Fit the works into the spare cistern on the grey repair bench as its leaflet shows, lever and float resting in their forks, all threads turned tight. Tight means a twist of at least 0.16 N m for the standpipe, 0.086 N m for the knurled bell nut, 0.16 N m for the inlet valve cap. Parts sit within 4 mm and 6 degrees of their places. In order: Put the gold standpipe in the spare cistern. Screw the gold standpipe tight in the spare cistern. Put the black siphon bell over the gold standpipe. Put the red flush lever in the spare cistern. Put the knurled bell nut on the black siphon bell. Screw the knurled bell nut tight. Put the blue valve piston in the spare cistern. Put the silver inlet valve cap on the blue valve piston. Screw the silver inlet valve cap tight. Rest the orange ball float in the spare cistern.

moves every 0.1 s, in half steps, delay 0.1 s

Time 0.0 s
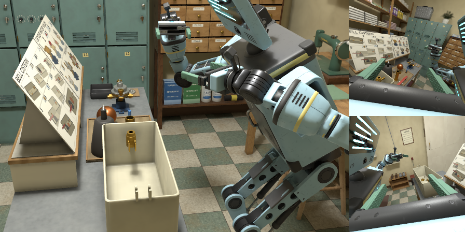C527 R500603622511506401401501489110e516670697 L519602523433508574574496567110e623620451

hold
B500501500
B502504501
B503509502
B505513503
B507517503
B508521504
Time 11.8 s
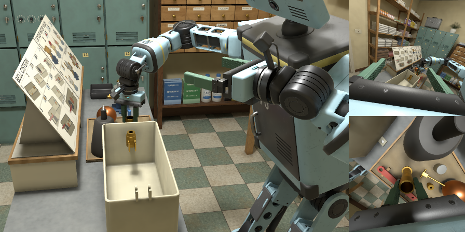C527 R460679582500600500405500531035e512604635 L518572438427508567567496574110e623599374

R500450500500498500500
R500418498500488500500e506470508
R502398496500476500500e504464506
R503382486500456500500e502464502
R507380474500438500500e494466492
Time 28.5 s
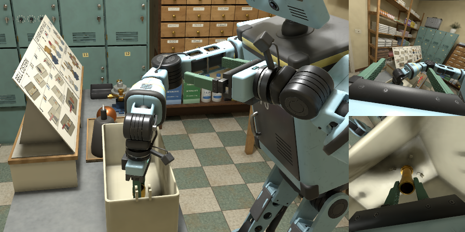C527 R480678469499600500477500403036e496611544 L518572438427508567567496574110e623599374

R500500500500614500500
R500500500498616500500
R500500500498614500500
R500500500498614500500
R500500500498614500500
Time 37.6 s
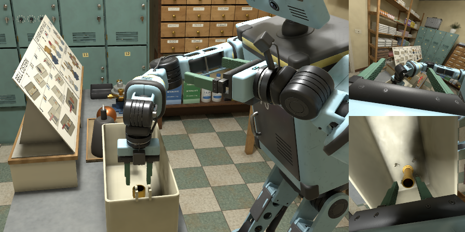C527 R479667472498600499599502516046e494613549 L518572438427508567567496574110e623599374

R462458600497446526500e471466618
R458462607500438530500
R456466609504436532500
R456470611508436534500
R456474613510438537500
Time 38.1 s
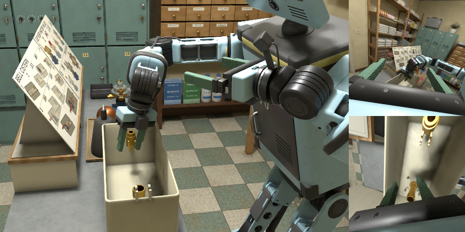C527 R468656498475596491575525561049e488605580 L518572438427508567567496574110e623599374

R456476613514438537503e527476629
R456478613518440539500e539478624
R456478611520442541500e551484621
R456478613524444541500e561490617
R456480613526448543500e570494610
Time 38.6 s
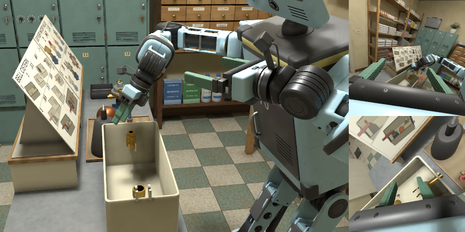C527 R456649529449584482518531593052e497599615 L518571438427508567567496574110e623599374

R456484613528452542500e578498602
R458486613530456540500e583500591
R464494600524468529500
R471504584515482517500
R477516559507492510500
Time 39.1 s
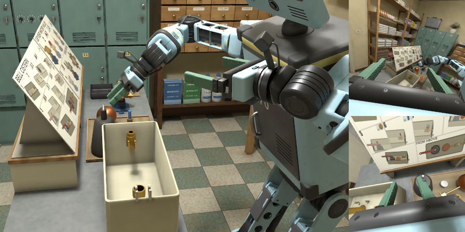C527 R445645558431568476471504595052e518599641 L518571438427508567567496574110e623599374

R486518537
R495514516
hold
hold
hold
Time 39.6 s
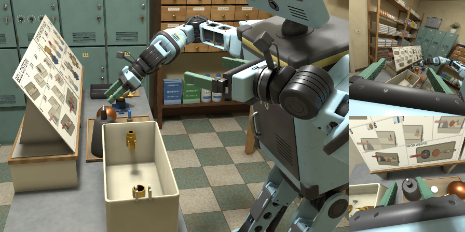C527 R442648568429565475467500594052e524600645 L518572438427508567567496574110e623599374

hold
R494520498
R488542497502500500500
R480556493
R473558491
R475550491
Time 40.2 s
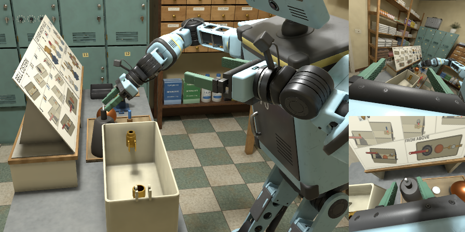C527 R439657567429566476467499594052e521602643 L518572438427508567567496574110e623599374

R482534495e481506483
R490518497
hold
hold
R500498500502500500460
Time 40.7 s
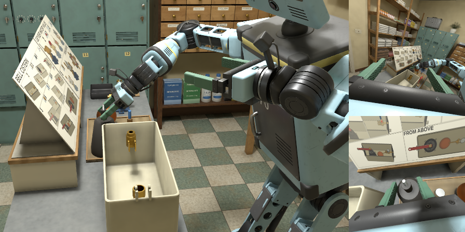C527 R435664565429566475467499594052e517604640 L518572438427508567567496574110e623599374

R500500500502500500460
R500500500500500500460
hold
hold
hold
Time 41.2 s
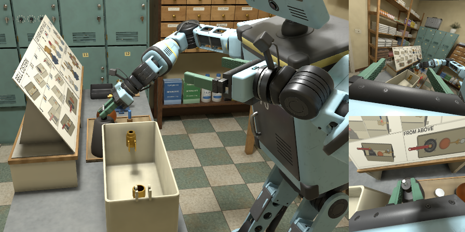C527 R435664565429566476467499594021e517604639 L518572438427508567567496574110e623599374

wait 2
R502476500
R502450500
R498408498
R498376496
R506356492e510462507
R507352486e504460502
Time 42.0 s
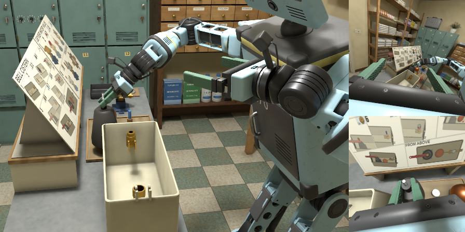C527 R436650566430568477467499594021e518600641 L518571438427508567567496574110e623599374

R510356471e494460492
R516368457e481462481
R524378437e470462470
R534392420e464458460
R541412404e455458444
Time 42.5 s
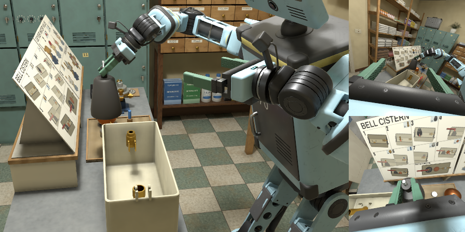C527 R439618558430568477468499595021e515590637 L518572438427508567567496574110e623599374

R544430391498496506500e452456435
R549450383498490504500e454458426
R551466381498486504500e458466424
R555482379498482502500e460476422
R555492379498478502500e463482420
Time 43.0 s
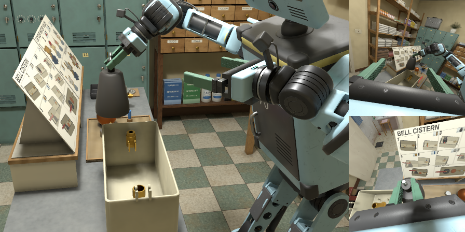C527 R451604529431567472462499592021e502580619 L518571438427508567567496574110e623599374

R553504381498476502500e467488418
R553508383498476502500e473488415
R554520385500478502500e475496409
R552530387500478500500e477508411
R548546393500476500500e481520417
